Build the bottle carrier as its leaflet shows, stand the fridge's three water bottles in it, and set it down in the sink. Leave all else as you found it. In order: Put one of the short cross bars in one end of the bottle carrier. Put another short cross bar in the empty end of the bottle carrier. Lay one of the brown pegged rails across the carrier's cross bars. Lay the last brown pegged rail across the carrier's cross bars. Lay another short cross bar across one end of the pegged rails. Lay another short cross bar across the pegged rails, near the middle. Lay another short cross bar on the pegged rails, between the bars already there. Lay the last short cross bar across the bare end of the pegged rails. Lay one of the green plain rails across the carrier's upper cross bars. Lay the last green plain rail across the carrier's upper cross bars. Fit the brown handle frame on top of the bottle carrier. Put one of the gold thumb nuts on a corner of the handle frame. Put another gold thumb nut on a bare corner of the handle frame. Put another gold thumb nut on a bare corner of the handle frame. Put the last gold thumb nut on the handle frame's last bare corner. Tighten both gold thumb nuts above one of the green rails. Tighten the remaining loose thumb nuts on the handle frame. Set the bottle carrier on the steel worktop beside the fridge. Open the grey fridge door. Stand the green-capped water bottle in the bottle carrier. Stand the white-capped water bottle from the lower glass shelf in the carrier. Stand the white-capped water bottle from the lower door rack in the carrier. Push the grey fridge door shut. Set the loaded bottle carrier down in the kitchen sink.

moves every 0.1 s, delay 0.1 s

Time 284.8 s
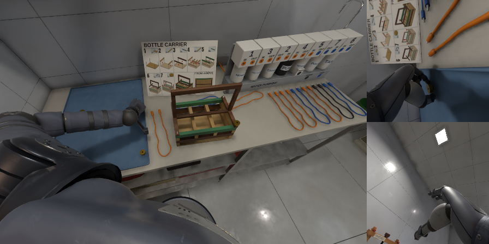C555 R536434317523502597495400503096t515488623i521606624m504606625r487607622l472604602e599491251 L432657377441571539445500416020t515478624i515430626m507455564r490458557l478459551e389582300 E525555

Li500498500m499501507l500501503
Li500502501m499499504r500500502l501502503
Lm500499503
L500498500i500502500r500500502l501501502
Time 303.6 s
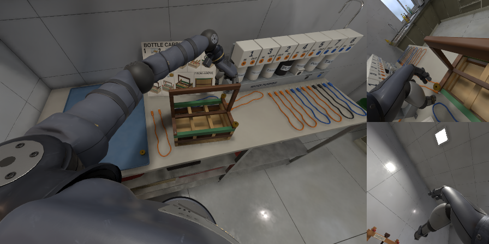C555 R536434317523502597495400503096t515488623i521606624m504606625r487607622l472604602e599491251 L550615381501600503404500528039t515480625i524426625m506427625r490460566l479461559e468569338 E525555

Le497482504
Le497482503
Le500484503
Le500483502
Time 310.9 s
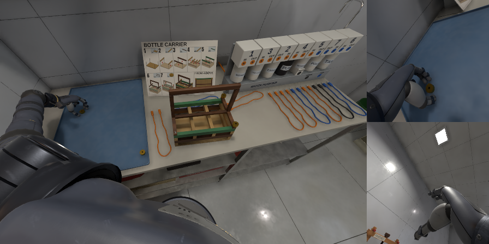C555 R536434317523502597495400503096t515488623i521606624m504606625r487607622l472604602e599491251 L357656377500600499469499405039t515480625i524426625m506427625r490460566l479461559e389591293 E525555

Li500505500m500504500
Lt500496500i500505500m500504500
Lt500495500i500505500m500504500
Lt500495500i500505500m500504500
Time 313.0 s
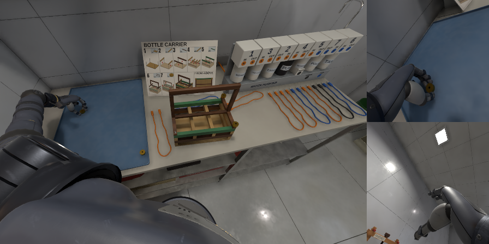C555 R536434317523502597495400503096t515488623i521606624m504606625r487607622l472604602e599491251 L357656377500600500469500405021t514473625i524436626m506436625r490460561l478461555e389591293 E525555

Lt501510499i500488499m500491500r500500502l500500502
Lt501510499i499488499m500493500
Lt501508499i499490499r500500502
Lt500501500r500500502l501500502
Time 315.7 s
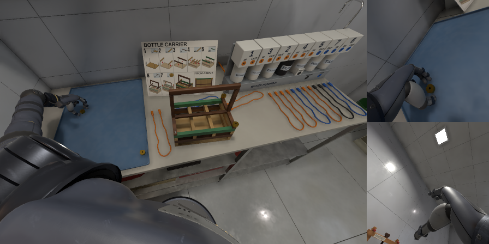C555 R536434317523502597495400503096t515488623i521606624m504606625r487607622l472604602e599491251 L357656378500600500469500405040t515481624i524426626m506426625r491460566l479461560e389592291 E525555

hold
hold
hold
Lt500496500i500506499m500505500
hold
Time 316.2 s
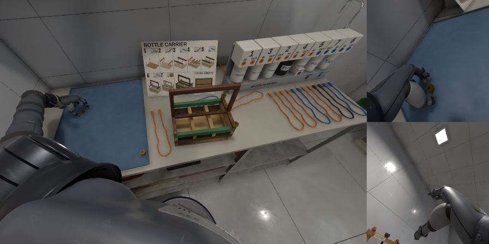C555 R536434317523502597495400503096t515488623i521606624m504606625r487607622l472604602e599491251 L357656378500600500469500405039t515481624i524426626m506426625r491460566l479461560e389592292 E525555

Lt500496500i500506500m500505500
Lt500497500i500504500m500505500
Lt500497500i500504500m500505500
Lt500497500i500505500m500505500
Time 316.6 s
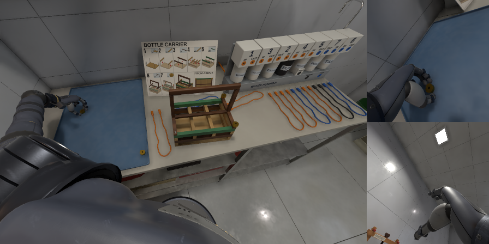C555 R536434317523502597495400503096t515488623i521606624m504606625r487607622l472604602e599491251 L357656378500600500469500405027t515476624i524434625m506434625r491460566l479461560e389592291 E525555

Lt499496500i500504500m500505500
Li500505500m500505500
Lt500501500i500505500m500505500
Lt500498500i499501500m500501500
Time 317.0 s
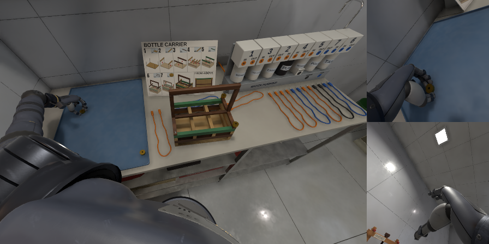C555 R536434317523502597495400503096t515488623i521606624m504606625r487607622l472604602e599491251 L357656378500600500469500405020t515474624i524439626m506439626r491460566l479461560e389592292 E525555

Lt501492498i499501499m500502498r500499498l500500498
Lt501490498r500500497l501500497
Lt501490498i500503499m500504498
Lt500492499i499505499r500500497l501499497
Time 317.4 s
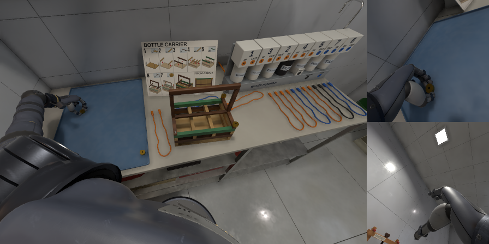C555 R536434317523502597495400503096t515488623i521606624m504606625r487607622l472604602e599491251 L357656378500600500469500405019t515473624i524438625m506439625r491460564l479461557e389592291 E525555

Lr500500497
Ll500500498
Lr499500497l500500498
L501495500
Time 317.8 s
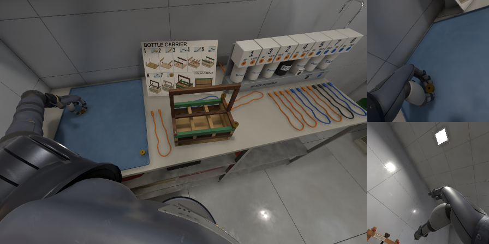C555 R536434317523502597495400503096t515488623i521606624m504606625r487607622l472604602e599491251 L357656378500600500469500405019t515473625i523439626m507439625r491460561l479460555e389592292 E525555

L502487500500501500500e493494493
L512479500500503500500i500504499r500499499l500499499
L531474498500506500500
L548475496500509500500
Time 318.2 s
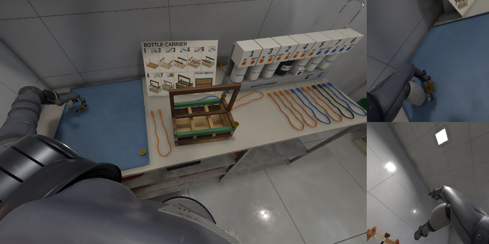C555 R536434317523502597495400503096t515488623i521606624m504606625r487607622l472604602e599491251 L361650378500600500467500406019t515473625i524439626m507439625r490460558l479459553e387590288 E525555

L557479495500511500500r500499499
L561483496500512500500
L562485497500512499500
L561485497500512499500
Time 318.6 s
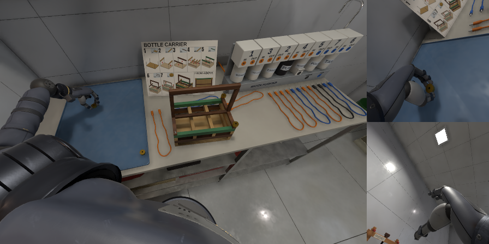C555 R536434317523502597495400503096t515488623i521606624m504606625r487607622l472604602e599491251 L385641376499600501452500412019t515473625i524439626m507439625r490459558l479459553e384592279 E525555

L561484496500512499500e499497501
L562484496500512500500
L562484497500512500500
L562484497500512499500
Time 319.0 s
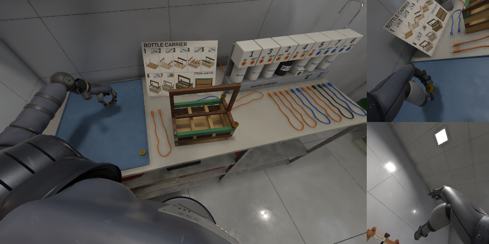C555 R536434317523502597495400503096t515488623i521606624m504606625r487607622l472604602e599491251 L411635375499600501437500422019t515473625i524439626m507439625r490459558l479459553e384591279 E525555

L561484497500512499500
L561484497500512499500
L561484497500512499500
L561484497500511499500
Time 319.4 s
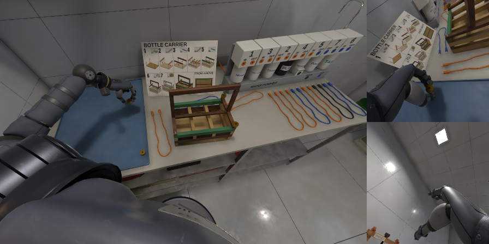C555 R536434317523502597495400503096t515488623i521606624m504606625r487607622l472604602e599491251 L437629373500600500425500434019t515473625i524439626m507439625r490459558l479459553e385589286 E525555

L561484497500511500500
L561483497500512500500
L562483497500512499500
L561484497500512499500t501492498m499503500r500499500
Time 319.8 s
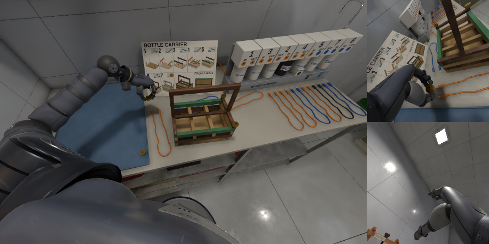C555 R536434317523502597495400503096t515488623i521606624m504606625r487607622l472604602e599491251 L463622372499600500415499448019t515473625i524439626m507439625r490459558l479459553e392589299 E525555

L559485497500511499500
L547492497500509499500
L529503498500506500500
L513508499
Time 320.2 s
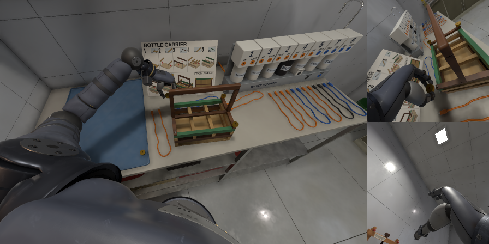C555 R536434317523502597495400503096t515488623i521606624m504606625r487607622l472604602e599491251 L485618370500600500408500461019t515472624i524439626m506439626r490458558l479459553e406595311 E525555

hold
L499501500501500499500
L499500500
hold
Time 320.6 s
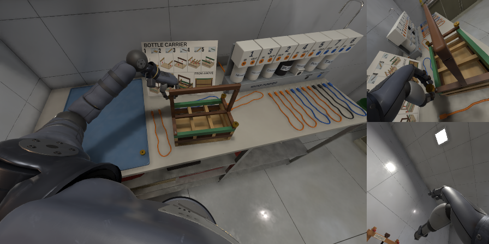C555 R536434317523502597495400503096t515488623i521606624m504606625r487607622l472604602e599491251 L487620370500600500407500462019t515472624i524439626m506439626r490458558l479459553e409596312 E525555

hold
hold
hold
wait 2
L501505499
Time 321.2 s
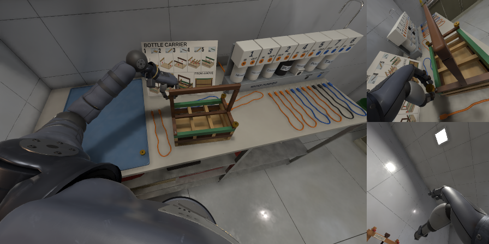C555 R536434317523502597495400503096t515488623i521606624m504606625r487607622l472604602e599491251 L487620370500600501407500462019t515472624i524439626m506439626r490458558l479459553e409596312 E525555

L501509498
L501511498
L501510499
L501508500
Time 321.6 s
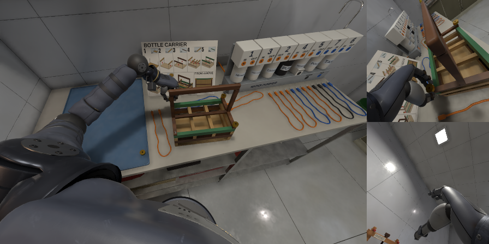C555 R536434317523502597495400503096t515488623i521606624m504606625r487607622l472604602e599491251 L487624370500600501407500462019t515472624i524439626m506439626r490458558l479459553e409597311 E525555

L501506500
L500504499
L500503499
L500502500m500504498
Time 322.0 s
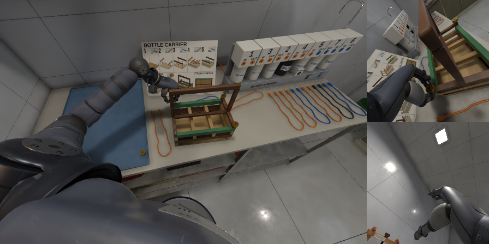C555 R536434317523502597495400503096t515488623i521606624m504606625r487607622l472604602e599491251 L487626370500600501407501462019t515472624i524439626m506439626r490458558l479459553e409598310 E525555

hold
hold
hold
hold
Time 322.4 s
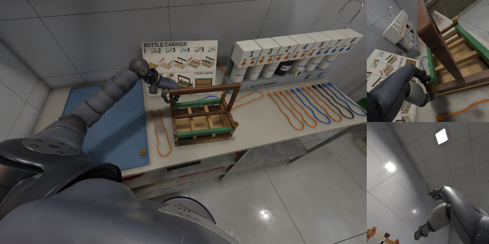C555 R536434317523502597495400503096t515488623i521606624m504606625r487607622l472604602e599491251 L487626370500600501407500462020t515473625i524437627m506438627r490458558l479459553e409598310 E525555

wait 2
Lt500496499i499503499m500502499
Lt500499500i500500501m500500501
Lt500501500i500498500m500498500
Lt500503500i500497500m500497500
Lt500504500i500496499m500496499
Lt500505500i500492500m500492500r500500502l500500502
Lt500502500i500494500m500494500r500500503l500501504
Lr500500504
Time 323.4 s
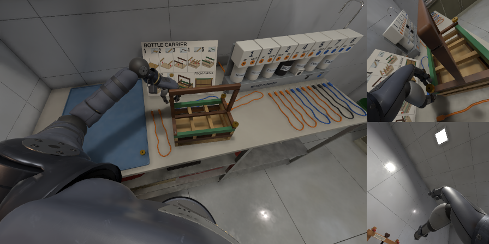C555 R536434317523502597495400503096t515488623i521606624m504606625r487607622l472604602e599491251 L487626370500600501407500462032t515478625i524431626m506431626r490458559l478459554e409598310 E525555

Lt500499500m500499499r499500503l500500503
Li500500499l500500502
Lr500500502l500500502
hold
L500496499r500500502
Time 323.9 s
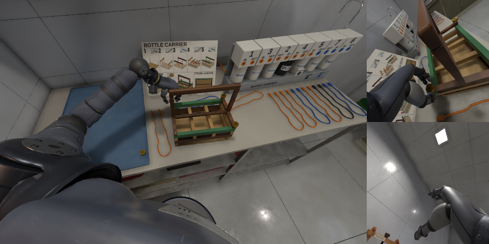C555 R536434317523502597495400503096t515488623i521606624m504606625r487607622l472604602e599491251 L487626370500600501407500462033t515477625i524429625m506429625r490458563l478460558e409598310 E525555

L500489499r500501501
L500484500r500501501l501501501
L500482500r500501501
L500486500
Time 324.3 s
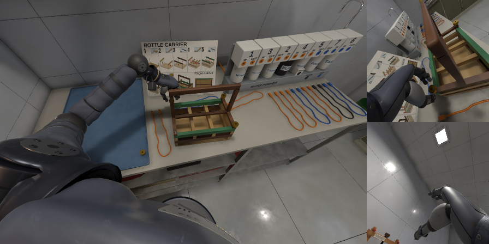C555 R536434317523502597495400503096t515488623i521606624m504606625r487607622l472604602e599491251 L488622370500600501407500462033t515477625i524429625m506429625r490459565l478461559e409597311 E525555

L500493500r500501501
hold
hold
hold
B500500504
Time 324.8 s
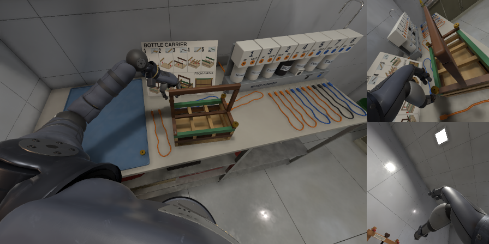C555 R536434317523502597495400503096t515488623i521606624m504606625r487607622l472604602e599491251 L488619370500600501407500462033t515477625i524429625m506429625r490460566l479461560e409596312 E525555

B500500514
B500500529
L498500500 B500500543
R497500501 L497500500 B500500556
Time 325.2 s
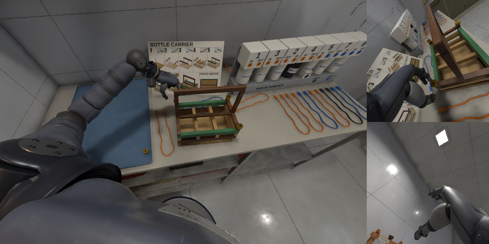C555 R536434317522502597496400503096t515488623i521606624m504606625r487607622l472604602e599491249 L487619370500600501407500462033t515477625i524429625m506429625r490460566l479461560e410596314 E525555

L497500500 B500500565
R498500500 B500500572
B500500574
B500500574
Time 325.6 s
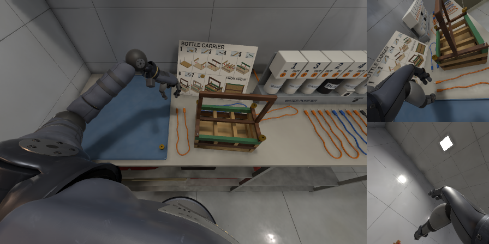C555 R536435317522502597495400503096t515488623i521606624m504606625r487607622l472604602e600491248 L487619370500600501407500462033t515477625i524429625m506429625r490460566l479461560e411596315 E525555

B500500570
B500500564
B500500555
B500500543
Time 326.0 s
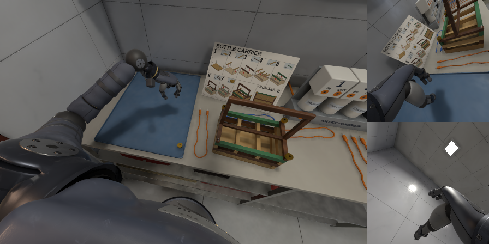C555 R536435317523502597495400503096t515488623i521606624m504606625r487607622l472604602e600491249 L487619370500600501407501462033t515477625i524429625m506429625r490460566l479461560e411596314 E525555

B500500528
L502500500 B500500513
R503500499 L503500500
hold
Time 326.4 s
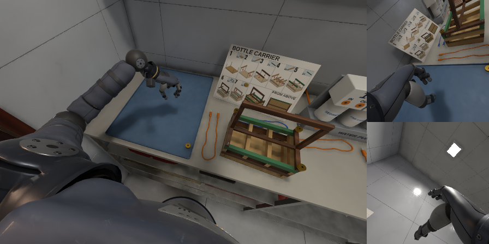C555 R536434317523502597495400503096t515488623i521606624m504606625r487607622l472604602e599491251 L487619370500600501407501462033t515477625i524429625m506429625r490460566l479461560e409596312 E525555

hold
hold
hold
L502504494500497500500t500503500i500497500m500497500
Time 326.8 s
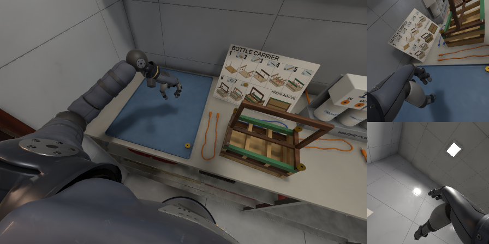C555 R536435317523502597495400503096t515488623i521606624m504606625r487607622l472604602e599491251 L487619370500600501407500462033t515477625i524429625m506429625r490460566l479461560e409596312 E525555

L505509485500492500500
L510517472500485500500t500503500
L514524462500479500500
L516529455500475500500
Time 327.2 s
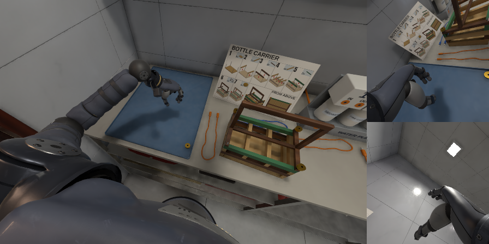C555 R536435317523502597495400503096t515488623i521606624m504606625r487607622l472604602e599491251 L490624362500600501414500448038t515480624i524426625m506426625r490460566l479461560e407598308 E525555

L517530452500474500500
L518530452499473500500e518537466
L517530453499473500500e525540462
L516529455500474500500
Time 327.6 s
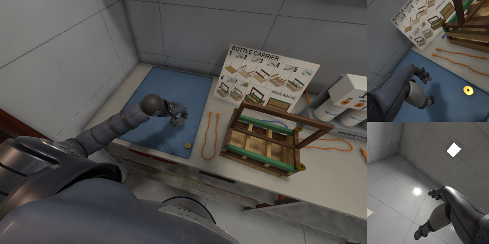C555 R536435317523502597495400503096t515488623i521606624m504606625r487607622l472604602e599491251 L498637342500600500440500420039t515480624i524426625m506426625r490460566l479461560e410611296 E525555

L515526458501476500500
L512519469500482500500
L507512481500489500500
L503506492500495501500
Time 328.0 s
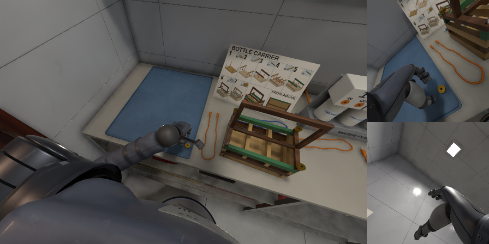C555 R536434317523502597495400503096t515488623i521606624m504606625r487607622l472604602e599491251 L503647326501600500467500406039t515480624i524426625m506426625r490460566l479461560e421624280 E525555

L500503497500498501500
L500500500
hold
hold
hold
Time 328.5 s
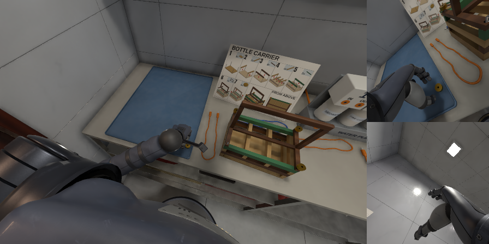C555 R536434317523502597495400503096t515488623i521606624m504606625r487607622l472604602e599491251 L504648325500600500470500405039t515480624i524426625m506426625r490460566l479461560e423625277 E525555

hold
L503505500
L507510499
L508514499
L507516499
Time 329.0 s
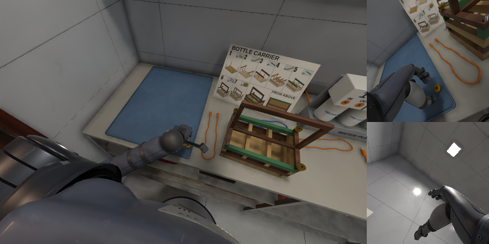C555 R536434317523502597495400503096t515488623i521606624m504606625r487607622l472604602e599491251 L505650325500600500470500405039t515480624i524426625m506426625r490460566l479461560e424626277 E525555

L505516499
L502513499
L500507500
hold
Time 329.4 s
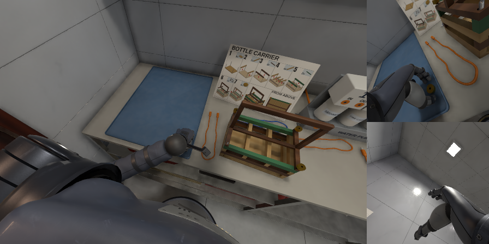C555 R536434317523502597495400503096t515488623i521606624m504606625r487607622l472604602e599491251 L507656324500600500470500405039t515480624i524426625m506426625r490460566l479461560e425627275 E525555

hold
hold
Lt500494500i499504500m500505500
hold
Lt500494500i500504500m500505500
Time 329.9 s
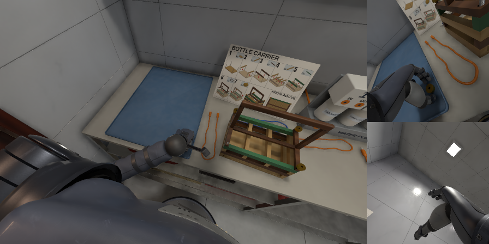C555 R536434317523502597495400503096t515488623i521606624m504606625r487607622l472604602e599491251 L507656325500600500470500405034t515477625i524428625m506429625r490460566l479461560e425627275 E525555

Lt500495500i500504500m500505500
Lt500496500i500504500m500505500
Lt500495500i500504500m500505500
Lt500495500i500504500m501505500
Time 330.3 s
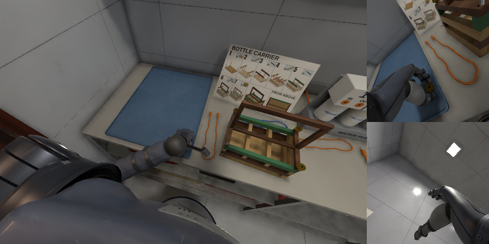C555 R536434317523502597495400503096t515488623i521606624m504606625r487607622l472604602e599491251 L507656325500600500470500405022t515472625i524433625m506435625r490460566l479461560e425627275 E525555

Lt500500499i500504500m501500500
Lt500497499i499500500m500501499
Lt501492498i500501500m499503499r500500498l500500499
Lt501491498r500500497l501500497
